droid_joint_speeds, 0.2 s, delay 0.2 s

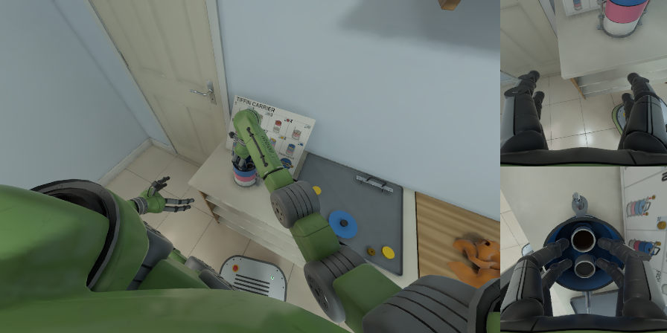R joints -35 25 55 21 41 -117 103, 542 138 136, 5 7 -100, 88 -47 1, 42, tips 19 -29 147, 18 29 147, -18 28 147, -18 -28 146. L joints 73 -57 74 85 91 -124 41, 330 376 133, 69 -24 -68, -44 -89 -12, 126, tips 18 74 147, 18 -74 147, -18 -74 147, -18 74 147. Torso joints 751. Base. Camera 103 17 766, 55 12 -83, 21 -98 0

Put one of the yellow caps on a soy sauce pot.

[0.00, 0.13, 0.29, -0.21, 0.20, -0.33, 0.21, 0.67, 0.000, 0.000, 0.000, 0.000, 0.000, 0.000, 0.000, 0.000, 0.000, 0.000, 0.000, 0.000, 0.00, 0.00, 0.00, 0.00, 0.00, 0.00, 0.00, 0.00, 0.000, 0.000, 0.000, 0.000, 0.000, 0.000, 0.000, 0.000, 0.000, 0.000, 0.000, 0.000, 0.000, 0.000, 0.000, 0.00]
